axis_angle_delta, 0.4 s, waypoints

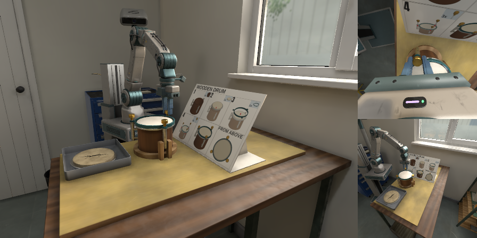R 509 -131 1031, 0 0 -100, 100 -10 0, 24. Base. Camera 1157 -791 1252, -63 72 -27, 75 66 0

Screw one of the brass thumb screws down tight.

position: 0.0 -0.1 0.0; rotation: 0.01 -0.01 -1.00 55.9; gripper: 1.3
base: 0.0 0.0 0.0
